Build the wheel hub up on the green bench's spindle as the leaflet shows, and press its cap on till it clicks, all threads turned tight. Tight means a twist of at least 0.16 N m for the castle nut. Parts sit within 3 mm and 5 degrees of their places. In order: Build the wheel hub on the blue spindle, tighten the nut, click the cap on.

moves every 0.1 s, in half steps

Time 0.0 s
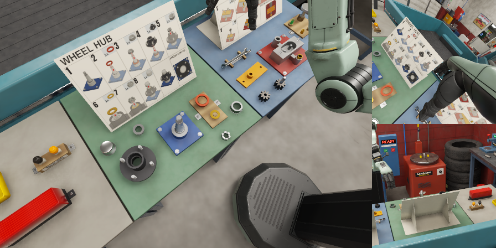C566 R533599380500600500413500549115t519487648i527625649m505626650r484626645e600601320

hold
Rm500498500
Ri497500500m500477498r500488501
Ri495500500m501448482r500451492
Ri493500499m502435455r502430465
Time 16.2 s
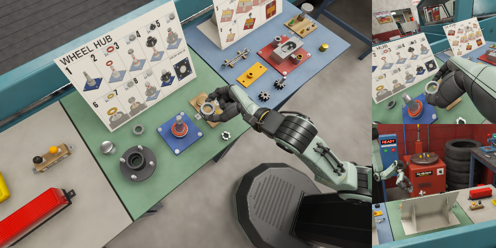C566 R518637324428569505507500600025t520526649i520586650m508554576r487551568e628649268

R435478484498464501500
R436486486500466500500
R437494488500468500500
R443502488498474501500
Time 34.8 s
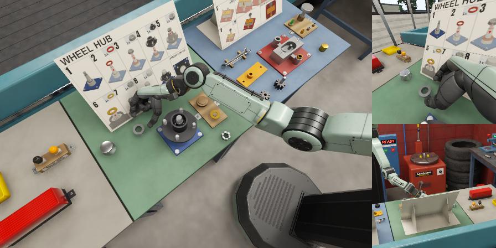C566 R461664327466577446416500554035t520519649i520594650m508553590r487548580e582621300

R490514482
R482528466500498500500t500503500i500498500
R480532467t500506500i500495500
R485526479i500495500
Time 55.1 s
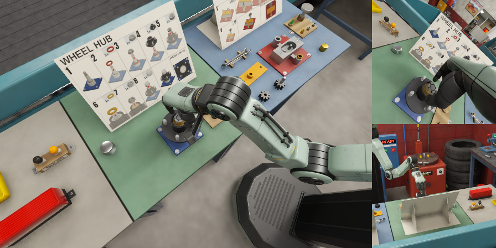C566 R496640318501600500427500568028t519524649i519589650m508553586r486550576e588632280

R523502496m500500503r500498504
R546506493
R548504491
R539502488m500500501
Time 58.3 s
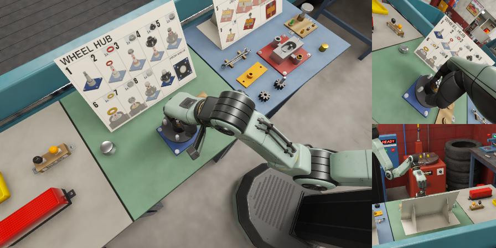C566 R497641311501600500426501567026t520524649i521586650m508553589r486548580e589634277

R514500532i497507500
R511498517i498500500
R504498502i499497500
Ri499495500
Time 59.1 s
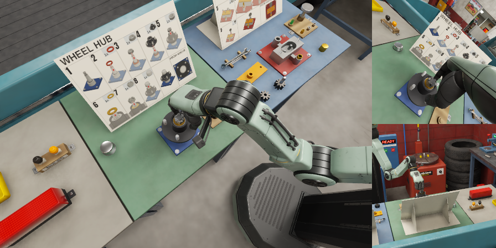C566 R501641317500600500427500568030t520524649i518594650m508553589r486548580e592635279

R535500492i501490499
R527500480i501490499
R517500470i501491499
R503500463
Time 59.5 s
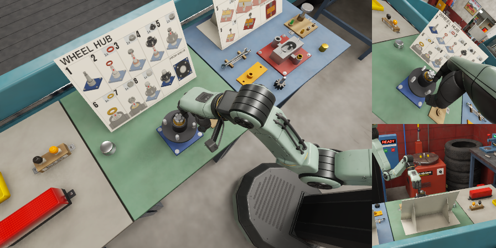C566 R507641313500600500427500569027t520524649i520586649m508553589r486548580e596638277

R489500462
R477500470
R470502480i499503501
R468500496i499505501
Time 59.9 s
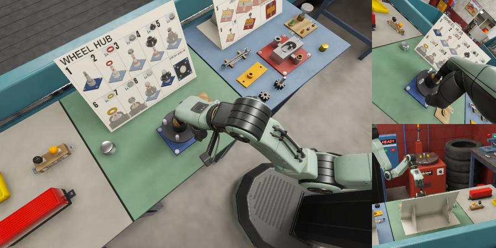C566 R503641307501600500427500568025t520524649i520583649m508553589r486548580e594637274

R470498507i499506501
R474500519i499508501
R482502531i499509501
R495502538i499510501
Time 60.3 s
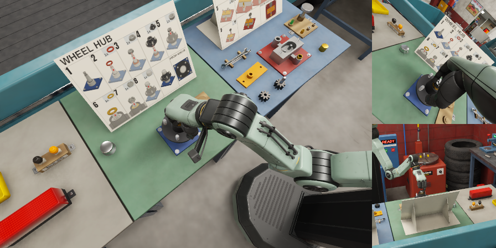C566 R497641309501600500426501567026t520524649i521585650m508553589r486548580e589634276

R511500541i498509500
R525500536
R535498523i498499500
R536498506i499496500
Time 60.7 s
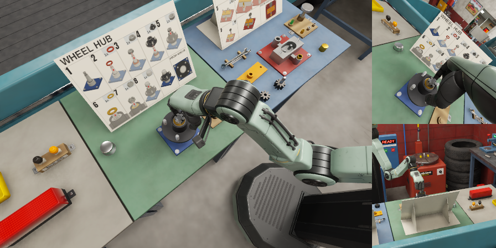C566 R501641317500600500427501568032t520524649i519597650m508553589r486548580e592635279

R533500493i500493500
R526502481i500494500
R516500473i501493499
R504500465i501492499
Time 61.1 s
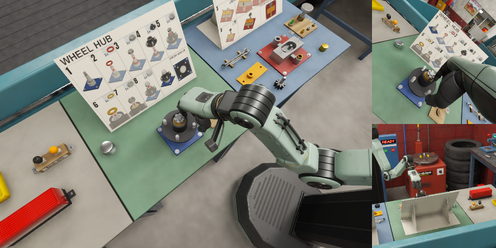C566 R507641314500600500427500569030t520524649i519593650m508553589r486548580e596638277

R491500461i501492499
R474500467
R466502479
R465502496i500502501
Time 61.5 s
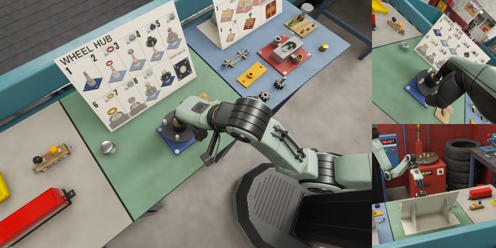C566 R503641307501600500427500568026t520524649i520585649m508553589r486548580e594637274

R468500509i500503501
R474498519i499506501
R482500528i499508501
R495500538i498509501
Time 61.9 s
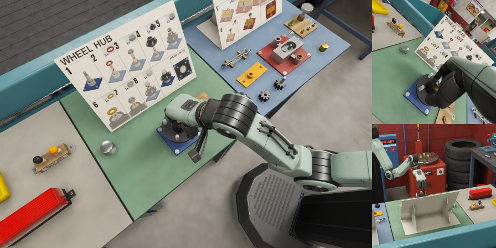C566 R497641309501600500426501568025t520524649i521584650m508553589r486548580e589634276

R509500542i498509500
R527500538
R538500526i498500499
R536500506i499496500
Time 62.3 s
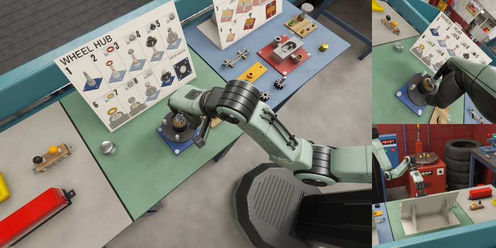C566 R501641317500600500427501568031t520524649i519596650m508553589r486548580e592635279

R533500493i500494500
R527500498i500495500
R522500505i500494500
R521500482
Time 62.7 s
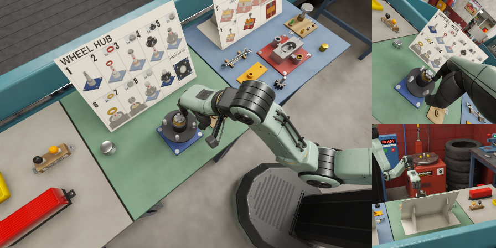C566 R508641316500600500427500568029t520524649i519590650m508553589r486548580e596638278

R516500447i500498500
R484498435
R448500444
R427502485
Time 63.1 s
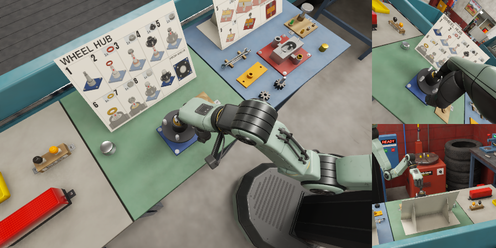C566 R504640305500600500427500568028t520524649i519588650m508553589r486548580e595637273

R427502528
R458498562
R496498576
R510498555
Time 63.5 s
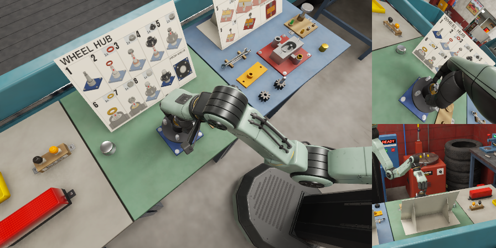C566 R495641315501600500427501568028t520524649i519588650m508553589r486548580e587632279

hold
hold
hold
R526500497
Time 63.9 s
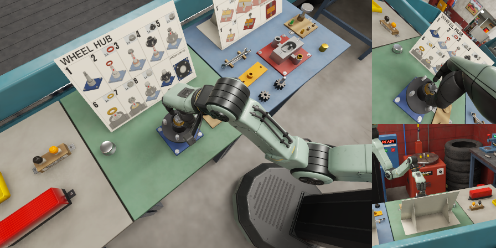C566 R496641318501600500427501568028t520524649i519588650m508553589r486548580e588633280

R550498494
R550498492
R539500488
R526502478i501495499
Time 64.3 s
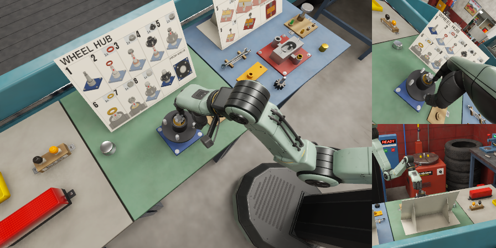C566 R505640316500600500427500568030t520524649i519593650m508553589r486548580e595637278

R515502469i501494499
R500500463
R490500464i501496500
R493500467
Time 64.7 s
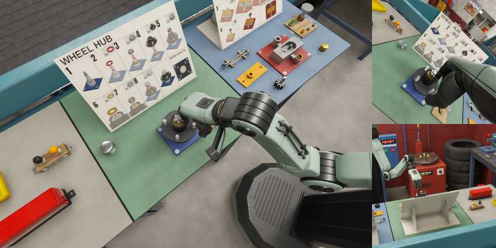C566 R507640309500600500427500568026t520524649i520585649m508553589r486548580e596638275

R495502473
R476500478i500502500
R452498483
R441498511
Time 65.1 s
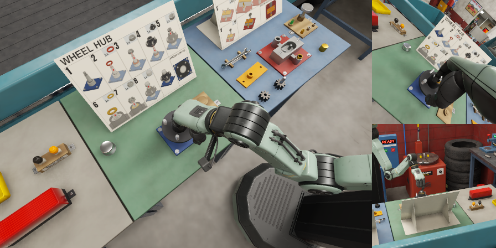C566 R501640304501600500427500568027t520524649i520587650m508553589r486548580e592636273

R445502541
R473500564
R504500570
R512498545
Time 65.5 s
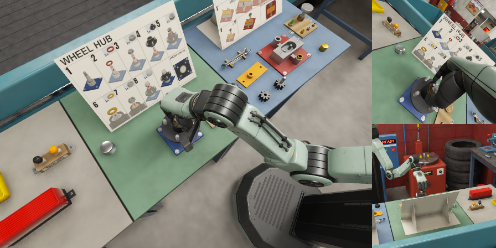C566 R495641316501600500427501568027t520524649i520588650m508553589r486548580e587632279

hold
R500500500
hold
hold
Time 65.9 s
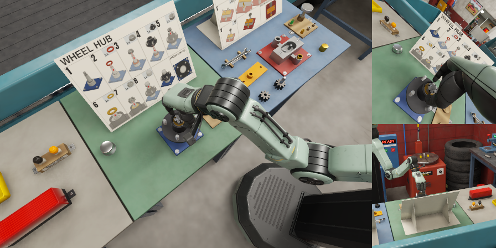C566 R496641318501600500427501568027t520524649i520588650m508553589r486548580e588633280

hold
hold
R500500500
hold
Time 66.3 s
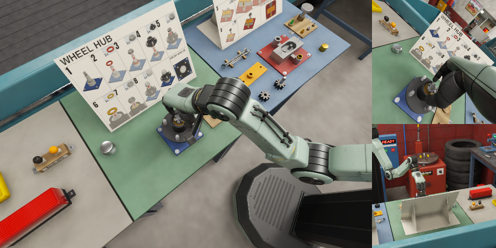C566 R496641318501600500427500568027t520524649i520588650m508553589r486548580e588633280

hold
R501500502500464500500
R500500500500428500500
R501500502500418500500
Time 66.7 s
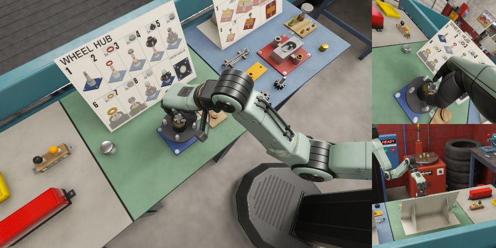C566 R496641318501600501411501546027t520524649i520588650m508553589r486548580e590633283

R501500502498418501500
R500500500498416501500
R499498498498414501500
R500498500497414500500
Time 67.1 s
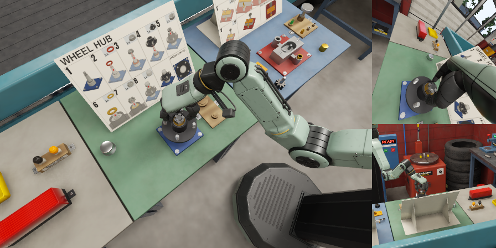C566 R496641318500600502401501484027t520524649i520588650m508553589r486548580e588629292

R501498502497414500500
R500498500497412500500
R500498500497414500500
R500498500498444501500
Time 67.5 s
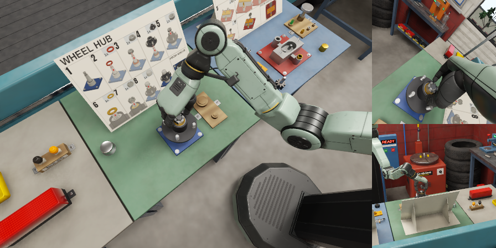C566 R496641318500600501432501426027t520524649i520588650m508553589r486548580e579618302

R500498500498480501500
R502498499499496498500
Rt500501500
R500500500500500500500t500505500i500497500
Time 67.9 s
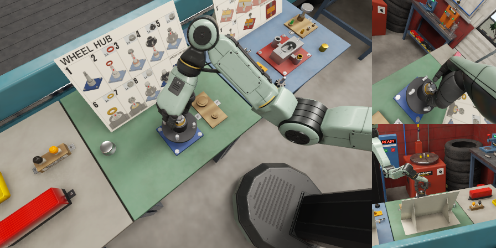C566 R496641318500600500439500420027t520524649i520588650m508553589r486548580e578616303

hold
Rt500505500i500497500
Rt500504500i500497500
Rt500504500i500497500
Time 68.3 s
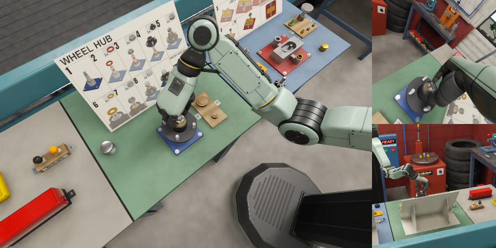C566 R496641318500600500439500420020t520530649i520585650m508553589r486548580e578616303

Rt500504500i500497500
Rt500504500i500496500
Rt500504500
Rt499499500i500496500
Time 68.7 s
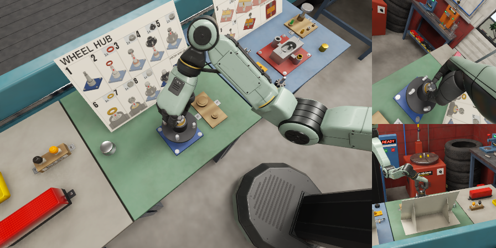C566 R496641318500600500439500420014t520533649i520581650m508553589r486548580e578616303

Ri500496501
Rt500504499i500498500
Rt501517496i502487496m500500497r500501498
Rt503528491i504476491m500499496r500500496
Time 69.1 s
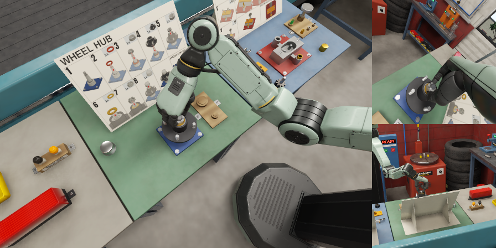C566 R496641318500600500439500420013t520534649i520579650m508553589r486548579e578616303

R500500500500502500500t503532489i505472489
R500500500500528500500t503530489m500500496r500500496
R500500500500562500500t503531489i505471489m500500496r500500497
R500500500500580500500m500500496r500500497
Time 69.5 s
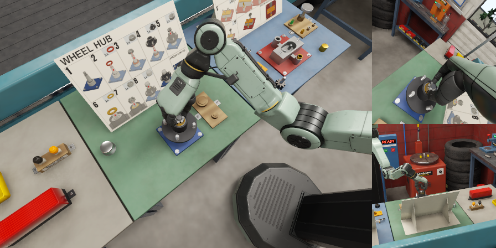C566 R496641318500600500422500437010t519536648i521578650m508552583r486548574e582621300

R500500500500582500500m500500496r500501497
R498500501501582502500
R498500501503582500500m500500496r500501497
R498500501502582499500
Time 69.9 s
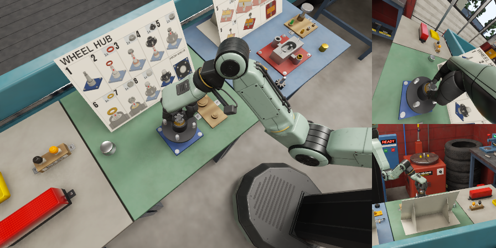C566 R496641318501600500400501495011t518535648i521578649m509552579r486549571e589631291

R498500501500582500500t505531489m500501497r500501497
R498498504501574502500
R500498506503564500500
R500498506502558499500t511532489i504473490m500501499r500502499
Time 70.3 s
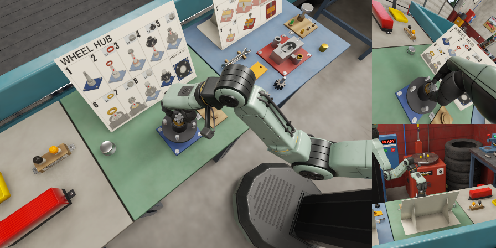C566 R496641317500600499413500549011t513535648i521577649m509553576r486550568e590633283

R501498507502552499500
R502498506502534499500t515532489
R504498505502514499500
Rt519533488i504474490
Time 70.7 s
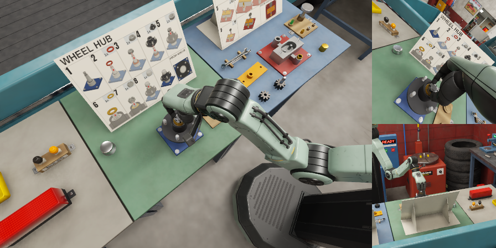C566 R495641317500600499427500569011t509535648i521576649m509554575r486552567e588633280

Rt520533488
Rt517528491i503478492
Rt508512498i501491498
R504496507t499500500i499500500
Rt500499500i500501500
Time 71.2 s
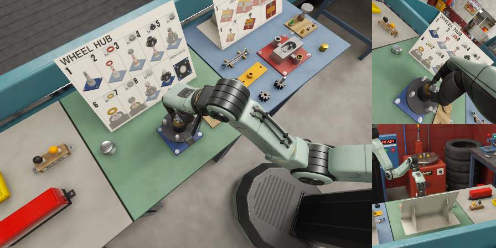C566 R495641318500600500428500569014t509533648i521578650m509554576r486552567e588633280

Ri499501500
Rt500500499
Rt500498500i500501500
Rt502493500i499506499m500499503r500499502
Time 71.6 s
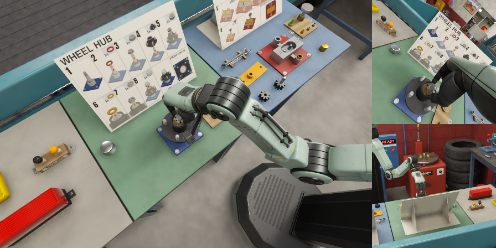C566 R496640318500600500428500570015t509532648i521580650m509554576r486552567e588632280

Rt506490501i499511500m500498508r500497507
Rt508492501i499511500m500498509r500497508
Rt508496501i500505501m499499509r500498508
Ri500500501m499500506r500499506
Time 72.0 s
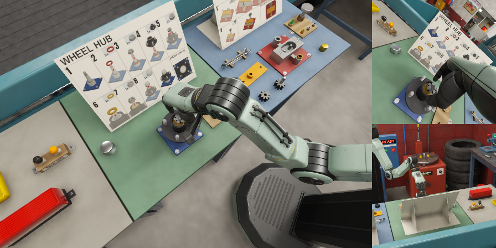C566 R496640318500600500428500570028t517524649i520591650m508552586r486549577e588632280

R500500497i500498500m500501504
Rt501500500m500501502
Rt501500500
Rm500500501
hold
R492500494498502501500t501497500i500503500
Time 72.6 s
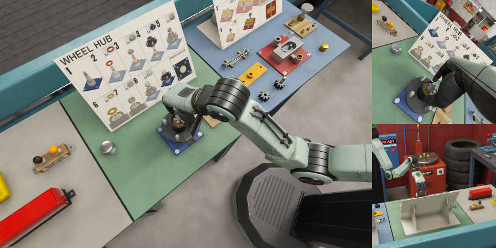C566 R496640318500600500428500570028t519523649i520589650m508552589r486548579e588632280

R469498479495506507500t500494500i500506500
R453500469492508515500t500494500
R447504471488512523500
R445508475485514529500
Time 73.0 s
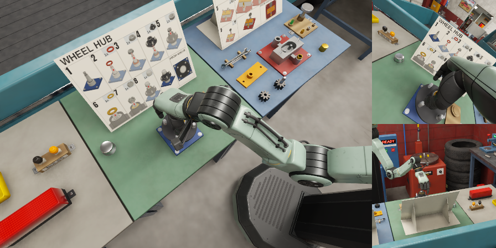C566 R486641312490599494433498574037t519518649i520594650m508552589r486548579e586632278

R446512480483516530500
R446516483483516530500
R445520484483516530500
R443524485483516530500
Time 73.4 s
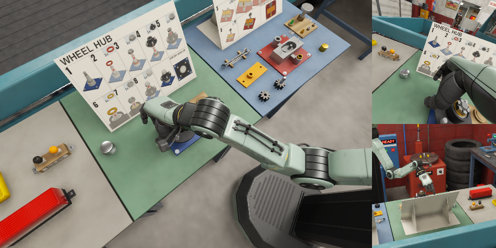C566 R473644308468593484443494582037t519517649i520595650m508552589r486548579e587632276

R442526486483516530500
R441526489482516531500
R443528491482516531500
R445532491483516530500
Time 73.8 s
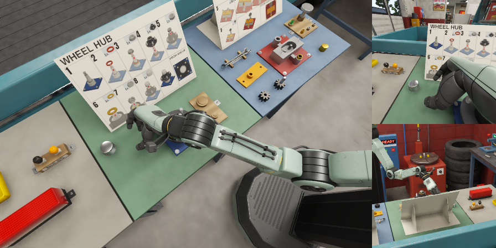C566 R459649305446581477455495589037t519517649i520595650m508552589r486548579e587633275

R447534493483516530500
R449536496485516531500
R452540499485516531500
R456542500485516529500
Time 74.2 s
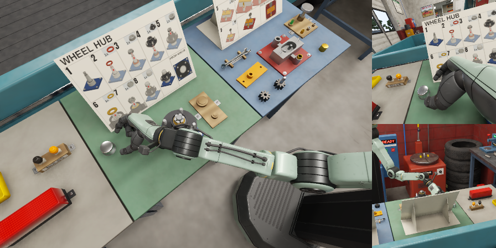C566 R446657304427564476466497594037t519517649i520595650m508552589r486548579e585632274

R464540504487512522500
R475530505492508515500
R490516503
hold
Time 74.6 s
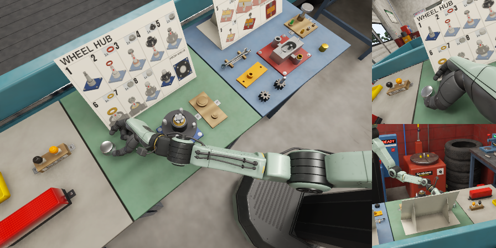C566 R440663304419554476472501596037t519517649i520595650m508552589r486548579e582629274

hold
hold
R481516495
R464532491t500504500i500498500
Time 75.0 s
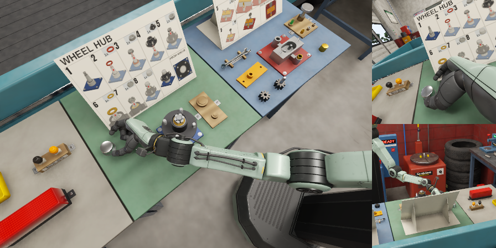C566 R438664304419553477473500596037t519517649i520595650m508552589r486548579e580628274

R463534490t500507500i500495500
R474528491498502501500
R488514495t500505500i500495500
R499504498500500500500t500504500i500495500
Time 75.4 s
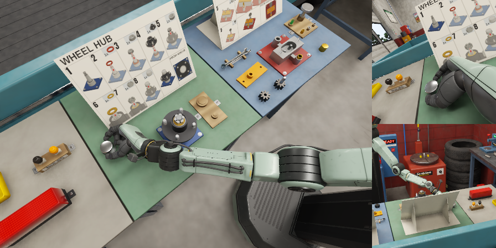C566 R432670302418553477473501596028t519524649i520590650m508552589r486548579e572621274

Rt500504500i500495500
Rt500504500i500495500
Rt501507499i501493499
Rt502523494i503478494m500500497r500500497
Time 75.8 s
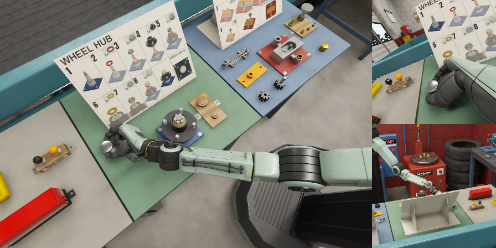C566 R432670302418553477473501596024t519526649i520587650m508552589r486548579e572621274

Rt504537488i506465488m500500496r500500496
Rt504540486i506462486
Rt504541485i506461485m500500496r500500497
Rm500500496r500500497
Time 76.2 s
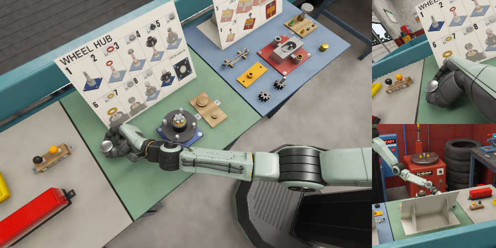C566 R432670302418553477473501596022t519528649i522586650m508553584r486548575e572621274

R500494500m500500496r500500497
R504470502i503460485m500500496r500501497
R511448504t507539486m500500496r500501497
R524440506500498500500
